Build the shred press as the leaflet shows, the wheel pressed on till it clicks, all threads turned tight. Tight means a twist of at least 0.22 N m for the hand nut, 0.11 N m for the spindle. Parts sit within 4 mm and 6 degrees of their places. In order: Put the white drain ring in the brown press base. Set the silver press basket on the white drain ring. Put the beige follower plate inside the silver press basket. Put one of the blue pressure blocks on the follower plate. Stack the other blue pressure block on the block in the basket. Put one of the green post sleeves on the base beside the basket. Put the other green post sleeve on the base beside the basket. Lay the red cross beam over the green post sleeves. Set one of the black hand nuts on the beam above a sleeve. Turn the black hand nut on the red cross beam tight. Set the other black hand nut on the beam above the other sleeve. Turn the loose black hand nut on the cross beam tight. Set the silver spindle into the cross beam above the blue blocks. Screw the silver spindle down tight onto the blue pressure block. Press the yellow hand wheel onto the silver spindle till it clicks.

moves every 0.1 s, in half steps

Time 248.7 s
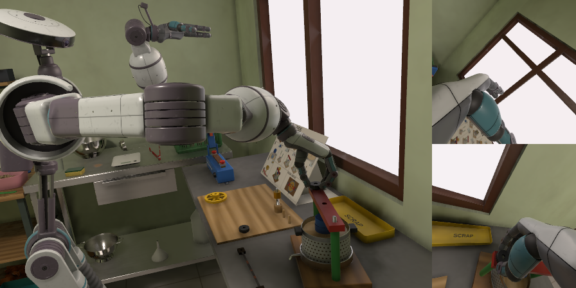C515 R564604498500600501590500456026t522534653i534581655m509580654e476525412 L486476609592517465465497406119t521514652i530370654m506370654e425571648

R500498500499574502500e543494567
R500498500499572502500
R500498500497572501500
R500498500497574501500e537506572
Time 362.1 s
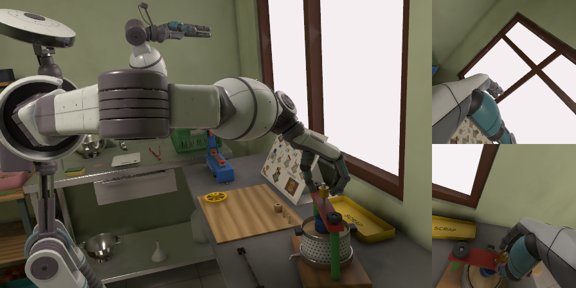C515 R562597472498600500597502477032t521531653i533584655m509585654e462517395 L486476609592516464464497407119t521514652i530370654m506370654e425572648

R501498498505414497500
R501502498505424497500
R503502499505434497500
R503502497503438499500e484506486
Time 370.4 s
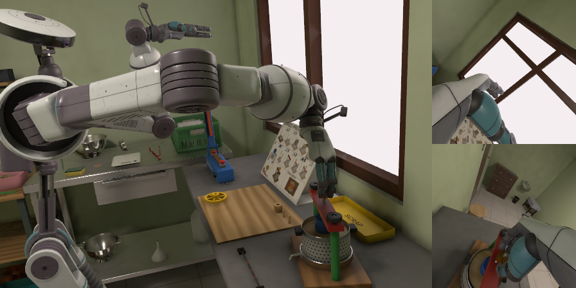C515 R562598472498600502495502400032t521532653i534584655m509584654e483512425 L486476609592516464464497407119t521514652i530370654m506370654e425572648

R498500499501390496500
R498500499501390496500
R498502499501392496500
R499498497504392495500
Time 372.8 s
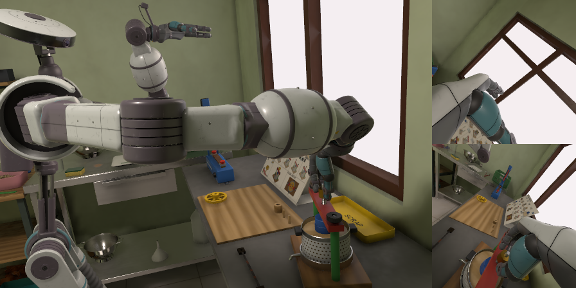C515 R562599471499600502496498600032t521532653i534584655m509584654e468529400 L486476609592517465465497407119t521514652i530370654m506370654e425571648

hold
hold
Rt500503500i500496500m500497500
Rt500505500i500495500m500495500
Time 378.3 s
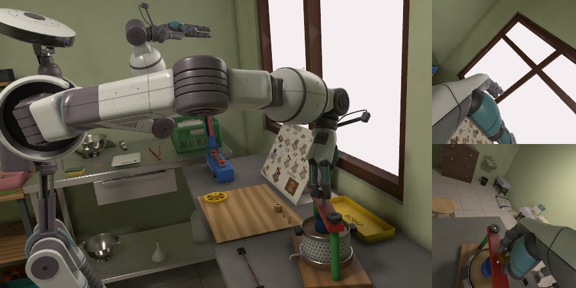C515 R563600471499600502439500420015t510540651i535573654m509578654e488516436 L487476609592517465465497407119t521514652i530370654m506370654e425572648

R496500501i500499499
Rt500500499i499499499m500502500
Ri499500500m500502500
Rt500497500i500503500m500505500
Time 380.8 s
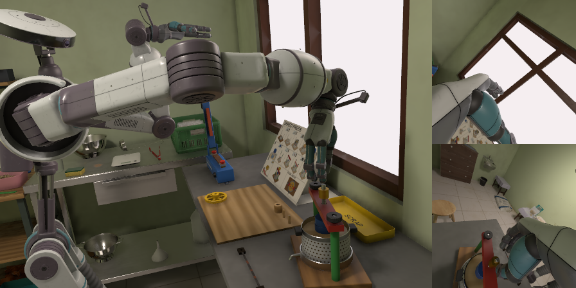C515 R562586472499600503439501421037t521529653i534587655m509587654e487508435 L487476609592517465465497407119t521514652i530370654m506370654e425572648

R477408530503478486500e470442469
R466426543505474480500t500499500e468458457
R459446552508474477500e471470456
R460464556508474475500e471480456
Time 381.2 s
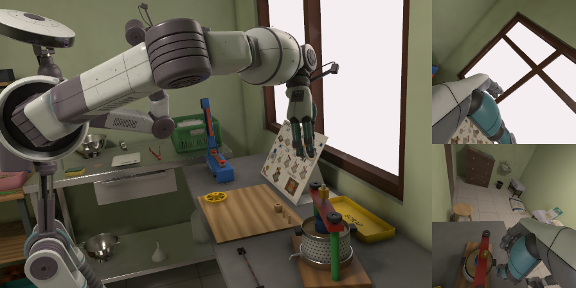C515 R556570481512599507455512411038t521529653i534587655m509587654e481498427 L486476609592517464464497407119t521514652i530370654m506370654e425572648

R463470559509474473500e474484464
R460484560508474475500e479492470
R461494559508476477500e487512470
R469496547506480481500e494526475
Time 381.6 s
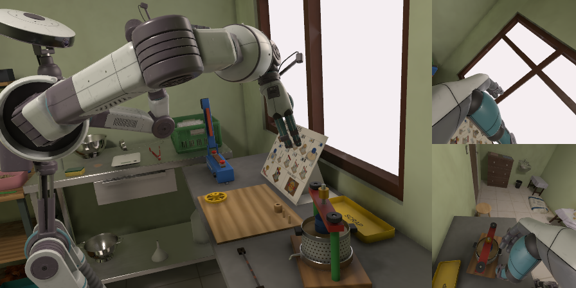C515 R547565496530594518479525405038t521529653i534587655m509587654e476497420 L486476609592516465464497407119t521514652i530370654m506370654e425572648

R478504533505484487500e503552480
R485502526506488489500e506574481
R486504523506488489500e505568485
R481510532503484486500e506562489
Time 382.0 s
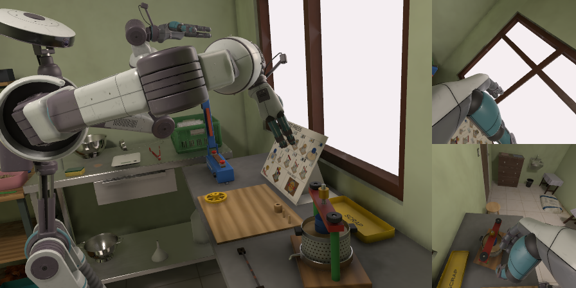C515 R544566501535591523489528405038t521529653i534587655m509587654e477509416 L487476609592517465465497407119t521514652i530370654m506370654e425572648

R471508549504478482500e504556493
R462514561503474480500e505542497
R462518567501470479500
R464524570498468482500
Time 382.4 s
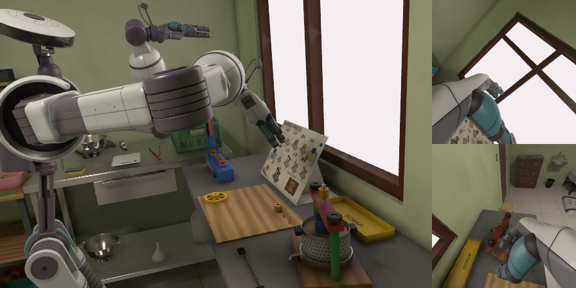C515 R537568513543585532512530405038t521529653i534587655m509587654e479518416 L486476609592517465465497407119t521514652i530370654m506370654e425572648

R464526570494466487500
R464530570492464491500e518502529
R464530570491464490500e519500532
R464530568491466490500e520516534
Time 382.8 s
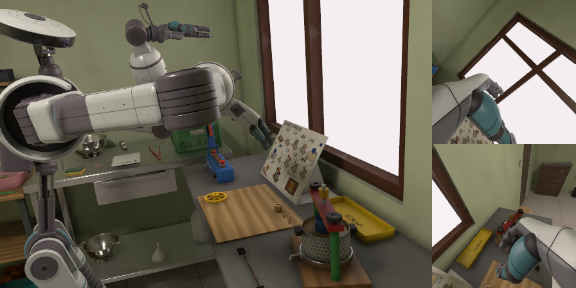C515 R528575531541583538542521411038t521529653i534587655m509587654e483519422 L486476609592517465465497407119t521514652i530370654m506370654e425572648

R464532568491466490500
R465538566491466490500
R465536564491464489500
R465536564491464489500e516510533
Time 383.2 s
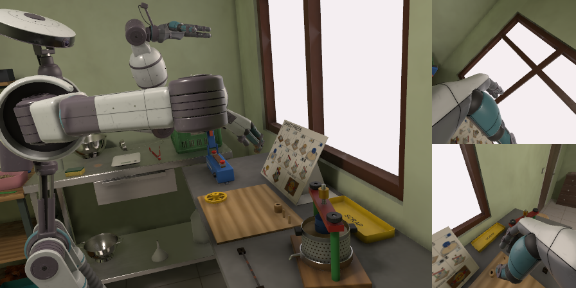C515 R520582545536583542565510424038t521529653i534587655m509587654e487524430 L486476609592517465465497407119t521514652i530370654m506370654e425571648

R464538564493466489500e517508537
R461540565493466489500e517512537
R462542563493464489500e514516539
R462540563491464490500e514514541
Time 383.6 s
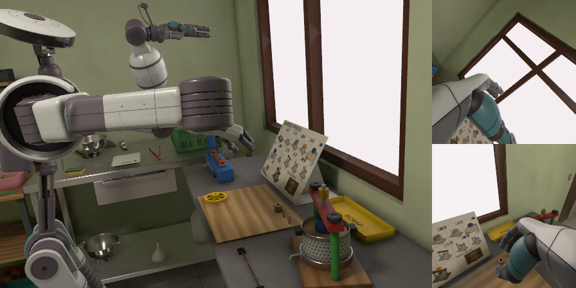C515 R512591559531583546582500443038t521529653i534587655m509587654e491526439 L486476609592517465465497407119t521514652i530370654m506370654e425571648

R460540562488466492500e516512546
R459538560487468494500e517506550
R459538558484468499500e516502554
R462536557478470501500e514496560
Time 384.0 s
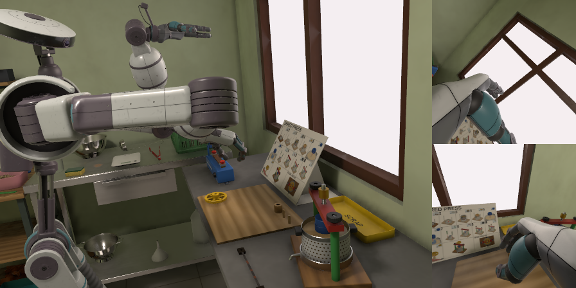C515 R503599572523588542594492465038t521529653i534587655m509587654e494527451 L486476609592517465465497407119t521514652i530370654m506370654e425572648

R462534555475472504500e514492564
R459536552475472506500e512492565
R458538549475472506500e511494567
R462534550475474506500e508490570
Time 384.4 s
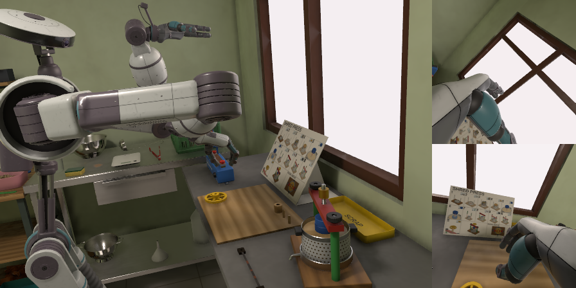C515 R495607581514594531598491485038t521529653i534587655m509587654e497526465 L486476609592516465465497407119t521514652i530370654m506370654e425571648

R461540548474474508500e507496574
R459544547475474506500e504500575
R457554545475474506500e503506579
R462558542475476506500e498510573
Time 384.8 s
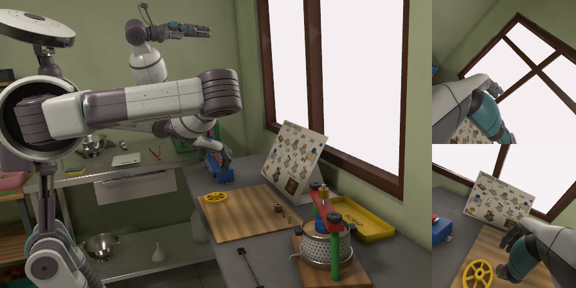C515 R484619592504599511600495508038t521529653i534587655m509587654e498526482 L486476609592517465465497407119t521514652i530370654m506370654e425571648

R468568533477478507500e497520564
R476562526484482505500e496522549
R485556514492488504500e499526529
R494538504497496501500
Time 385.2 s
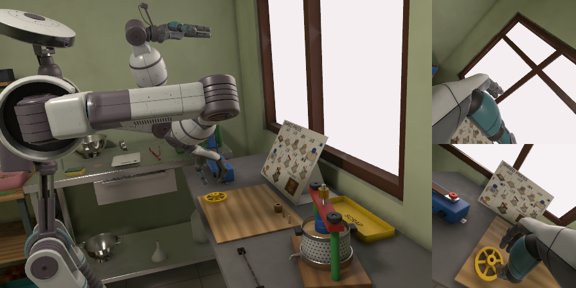C515 R480631596500600500598500520038t521529653i534587655m509587654e497530494 L486476609592517465465497407119t521514652i530370654m506370654e425572648

R497528501
R498522499
R498520499
R500518500
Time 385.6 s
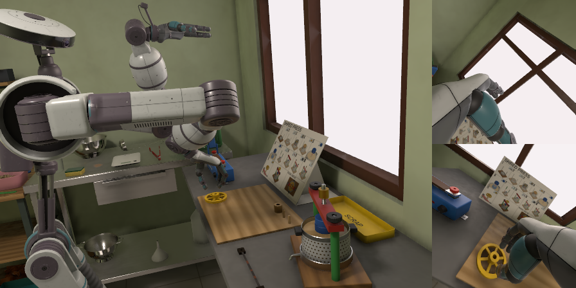C515 R479636596500600500598500519038t521529653i534587655m509587654e497534495 L486476609592517465465497407119t521514652i530370654m506370654e425571648

R499518502
R502514501
hold
hold
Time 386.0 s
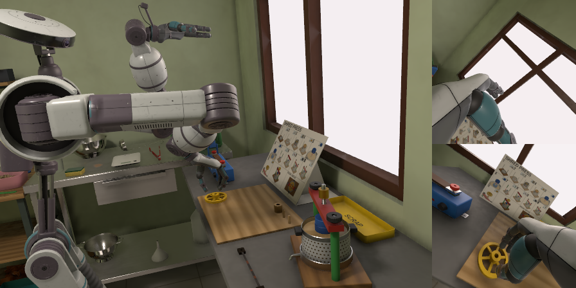C515 R480638596500600500598500519038t521529653i534587655m509587654e497536495 L486476609592517465465497407119t521514652i530370654m506370654e425572648

R500500500
hold
hold
hold
R506510513e498500512
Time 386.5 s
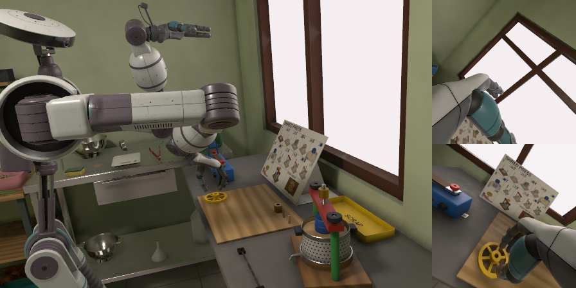C515 R479639596500600500598500519038t521529653i534587655m509587654e497537495 L486476609592517465465497407119t521514652i530370654m506370654e425572648

R513522523e497508522
R512534521e495518520
R504540512e495526513
R501534504e497522508
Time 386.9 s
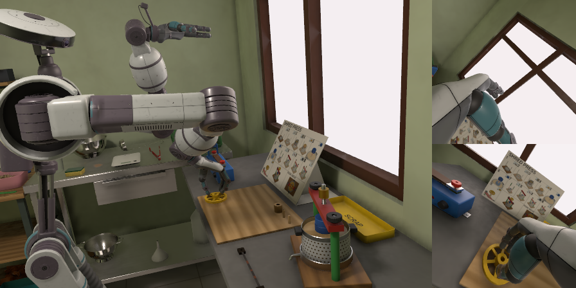C515 R481644600500600500598500519038t521529653i534587655m509587654e496540499 L486476609592517465465497407119t521514652i530370654m506370654e425571648

R500524500
R501512498
hold
Rt501501500
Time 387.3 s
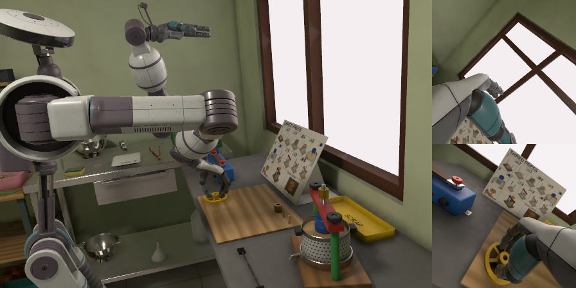C515 R482647600500600500598500519038t521528653i534587655m509587654e496542500 L486476609592516465465497407119t521514652i530370654m506370654e425572648

hold
Rt501501500i500498500m500499500
R501506498t500504500i500495500m500496500
R500502500i500495500
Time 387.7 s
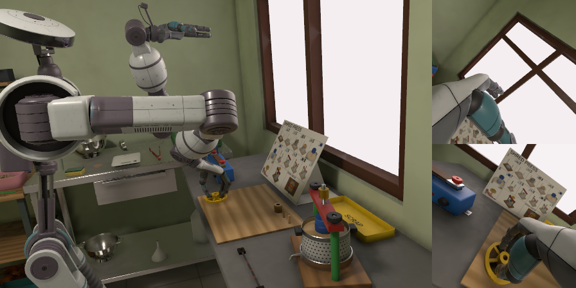C515 R481647600500600500598500519037t521529653i534585655m509587654e496542499 L486476609592517465465497407119t521514652i530370654m506370654e425572648

R500500500t500505500i500495500m500496500
R502498501t500505500i500495500m500496500
Rt500505500i500495500m500496500
Rt500504500i500495500m500496500
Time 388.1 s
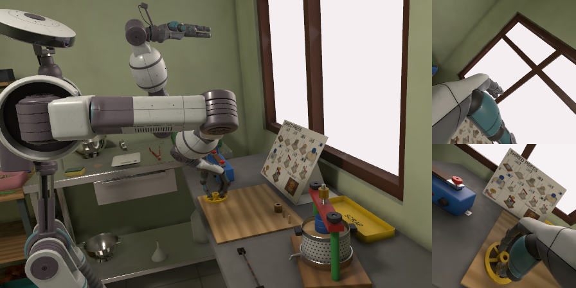C515 R482647600500600500598500519026t521534653i534579655m509581654e496542499 L486476609592517465465497407119t521514652i530370654m506370654e425572648

Rt500499500i500495500m500501500
Rt500499500i500494500m500501500
Rt501505499i499498499m500498499
Rt502516496i499495498m499493498
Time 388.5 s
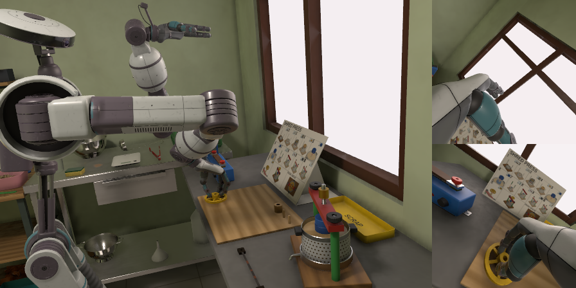C515 R482647600500600500598500519024t521533653i534574655m509581654e496541499 L486476609592516465465497407119t521514652i530370654m506370654e425571648

Rt502518496m499492498
Rt501513497m499494498
R500496500t501515496i499493497m500492497
R499478497t501516495i498492497m500491497
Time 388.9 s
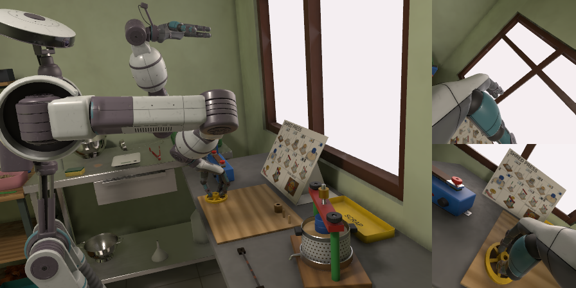C515 R482647600500600500598500519020t522537653i534574654m509580654e496541499 L486476609592517465465497407119t521514652i530370654m506370654e425571648

R501454496t501518495i498492497m500490497e504468489
R506428487507500498500e507452467
R513412475514500496500t501519494i499491497m499489496e510448440
R521418456522500493500t502522493i499490497m499488495e510460408
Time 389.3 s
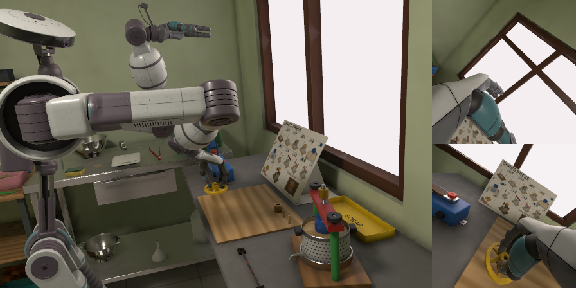C515 R483633598502600505598497519019t521537653i534574654m509580654e497533492 L486476609592516464464497407119t521514652i530370654m506370654e425572648

R530432443529500489500t502524492i498489497m499487495e505478386
R532448437534500486500e498496375
R532460437535500484500e491508377
R531468439533500484500e485516381
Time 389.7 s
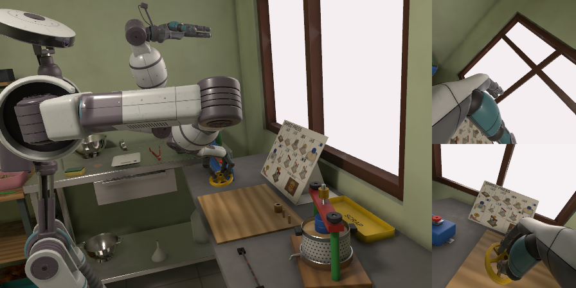C515 R490620586511595528597483517018t522538653i534573654m508580654e497530467 L486476609592517464464497407119t521514652i530370654m506370654e425572648

R531472439532500481500e480524385
R532476437530500479500e473530387
R533476433531500477500e466532389
R539474429529502476500e461528392
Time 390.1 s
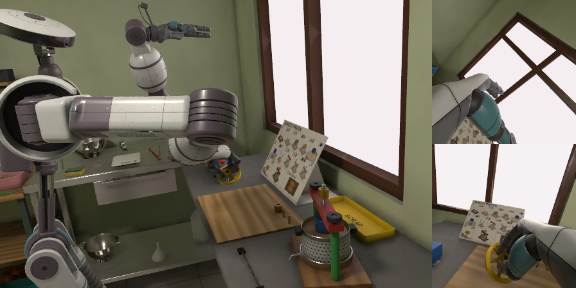C515 R498613574525584549593465511018t522538653i533573654m508580654e492535443 L486476609592516464464497407119t521514652i530370654m506370654e425571648

R542476421525504475500e456524394
R547470417516504478500e454506400
R550466414504504482500e452486405
R553466412496506486500e450476411
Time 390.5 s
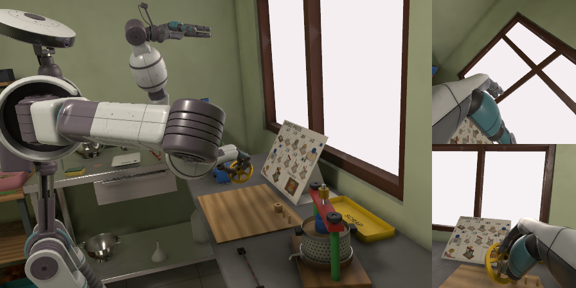C515 R507607559538573557587452504018t522538653i533573654m508580654e482536421 L486476609592517464464497407119t521514652i530370654m506370654e425572648

R555462413494506487500t501523492m500486494e446472416
R555464413491506489500e443474419
R554468410491506490500e440480422
R556466411491506490500
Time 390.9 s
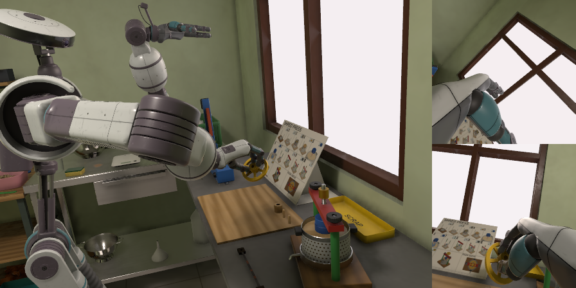C515 R521598537547572551582443503018t521538652i533573654m508580654e470531403 L486476609592516464464497407119t521514652i530370654m506370654e425572648

R555468413491506490500e432500426
R555466413490506492500e430504432
R556466411487504495500e432494439
R554466417482504504500
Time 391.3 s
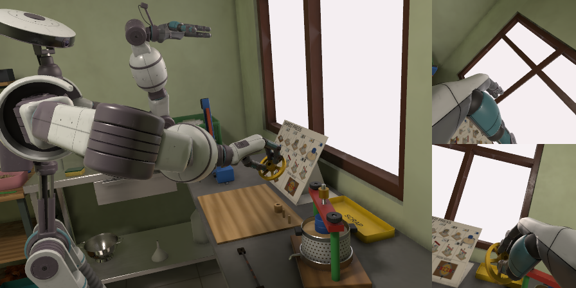C515 R533591518553573543580440506018t521538652i533572654m508580654e455530388 L486476609592516464464497407119t521514652i530370654m506370654e425572648

R554468423476504515500
R550470433473504523500
R547472438474502527500
R543474443476502528500
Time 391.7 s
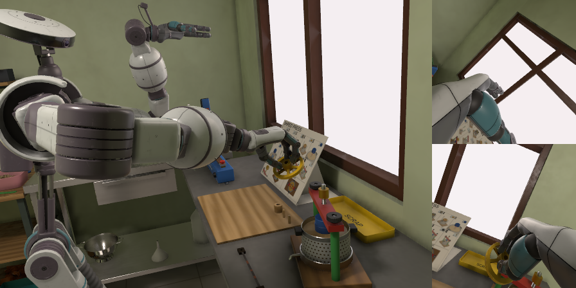C515 R543586502541587527588454514018t521538652i533572654m508580654e447526382 L486476609592516465465497407119t521514652i530370654m506370654e425572648

R542476445476502528500
R542478445477500530500e513468513
R545478443478500533500
R546478440479500531500t500523493
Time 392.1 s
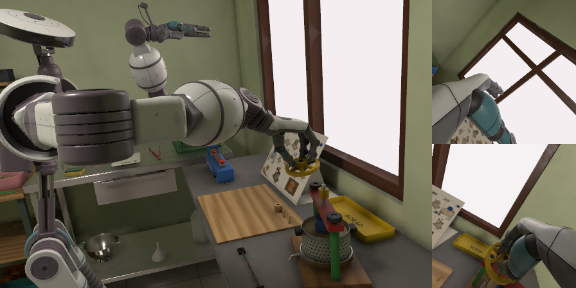C515 R552581489521597512595477519018t521538652i533572654m508580654e449520384 L486476609592516465465497407119t521514652i530370654m506370654e425571648

R547484438481500532500
R543484441485500525500
R540486446490500518500
R530498455494500511500e509488510
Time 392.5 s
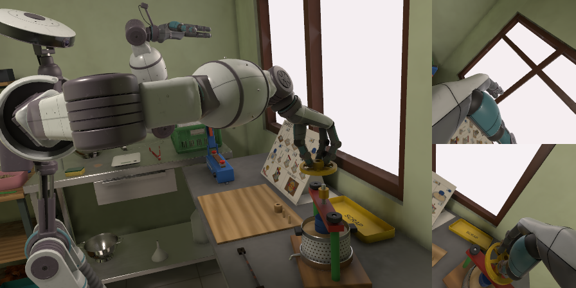C515 R560578477504600502598496521018t520537653i533572654m508580654e453516387 L486476609592517465465497407119t521514652i530370654m506370654e425572648

R520504465
R511510480
R503518492498502499500
R500520500
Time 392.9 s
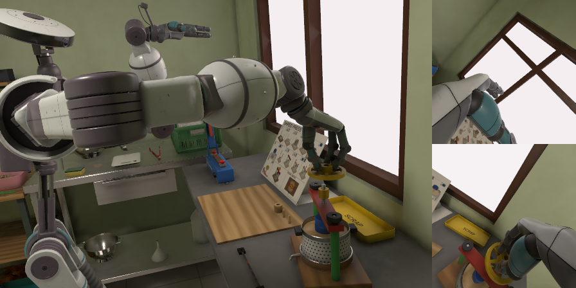C515 R563580471500600500598500521018t520537653i533572654m508580654e453516387 L486476609592517465465497407119t521514652i530370654m506370654e425572648

R500518500
R500512500
hold
hold
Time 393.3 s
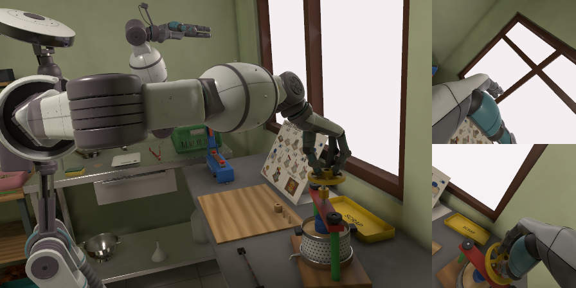C515 R564583471500600500598500521018t520537653i533572654m508580654e453517388 L486476609592517465465497407119t521514652i530370654m506370654e425572648

hold
hold
Rt503524493i498492497m500485494
R499502502
R495508509499500497500
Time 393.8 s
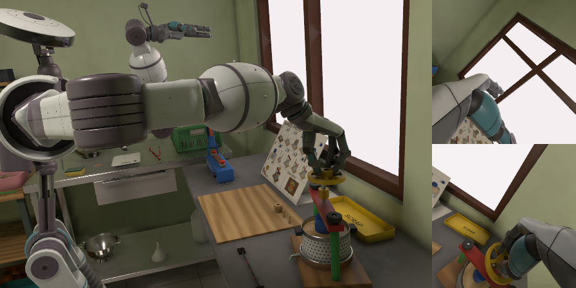C515 R563583471500600500598500521018t520537653i533572654m509580654e453517388 L486476609592517465465497407119t521514652i530370654m506370654e425572648

R490516516
R492516512499500497500
R496512505
R500510500
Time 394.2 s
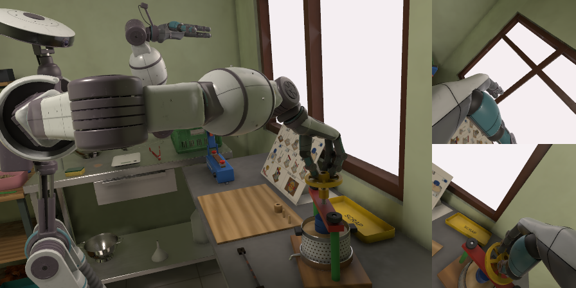C515 R562586473502600499598498521018t520537653i533572654m509580654e453517388 L486476609592517465465497407119t521514652i530370654m506370654e425572648

R500510500
R500508500
R500506500
R500508500
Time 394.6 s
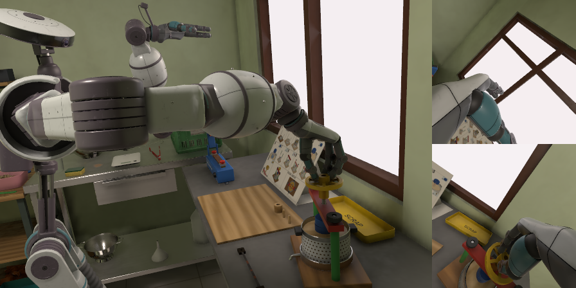C515 R562588473502600499598498521018t520537653i533572654m509580654e454518388 L486476609592517465465497407119t521514652i530370654m506370654e425572648

R500508500
R500510500
R502512501
R502510501
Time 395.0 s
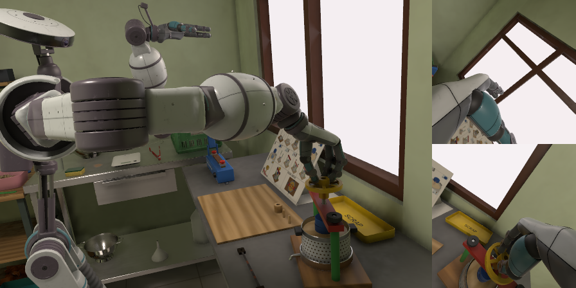C515 R562590473502600499598498520018t520537653i533572654m509580654e454518388 L486476609592517465465497407119t521514652i530370654m506370654e425572648

R500508500
hold
hold
hold
hold
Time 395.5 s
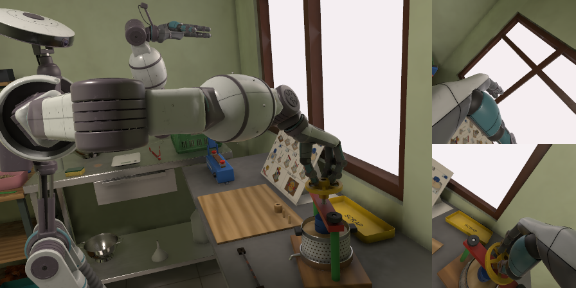C515 R562591473502600499598498521018t520537653i533572654m509580654e454518388 L486476609592517465465497407119t521514652i530370654m506370654e425572648

R502508501
R500514500m499485493
R500520500e503494503
R502526501e505498504
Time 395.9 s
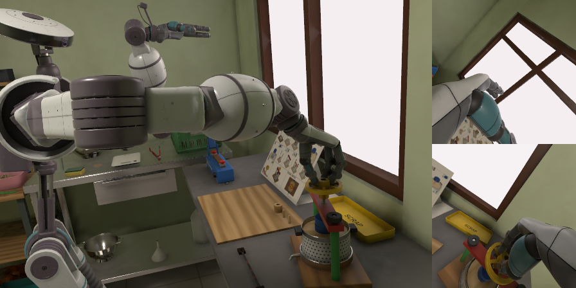C515 R562591473502600499598498521018t520538653i533572654m508580654e454518388 L486476609592516465465497407119t521514652i530370654m506370654e425572648

R502532501t504525492i499491497m500488496e504508501
R503536499e501516498
R503542497e501518498
R503546497e501518498
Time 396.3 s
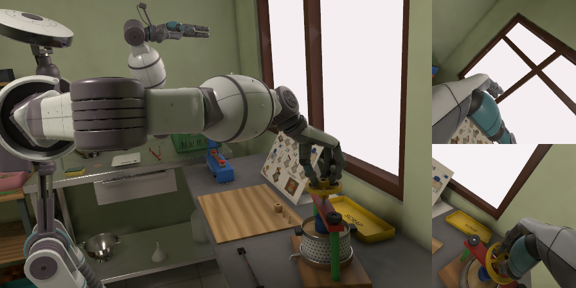C515 R562591474502600499598498520017t519538653i534571654m508581654e455519388 L485476609592516465464497407119t521514652i530370654m506370654e425572648

Re499514497
R505548497
hold
R505546497
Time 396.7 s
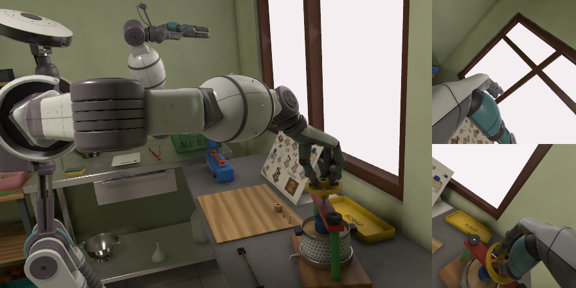C515 R561591474502600498598498520016t519539652i533570653m508581654e455519389 L485476609592516465465497407119t521514652i530370654m506370654e424572648

R505538497
R505530497
R505520497
R504512499
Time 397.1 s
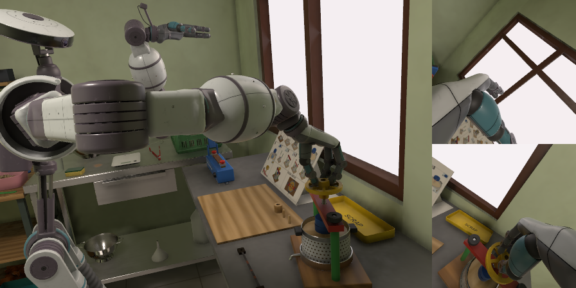C515 R562591473502600498598499520017t520538653i534570653m508581654e454519388 L486476609592517465465497407119t521514652i530370654m506370654e425572648

R504504499
R504496501
R502496501
hold
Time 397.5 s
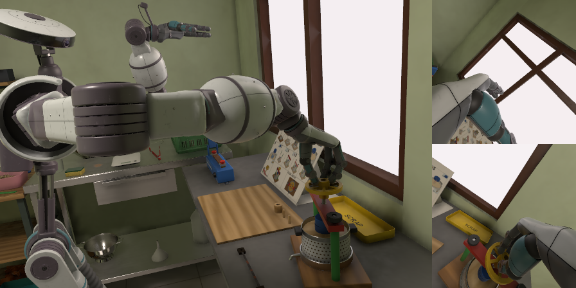C515 R562591473502600499598499521017t520538653i534570654m508581654e454520388 L486475609592516465465497407119t521514652i530370654m506370654e425571648

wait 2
R504496501
R504494501
hold
R502492501
R502490501
hold
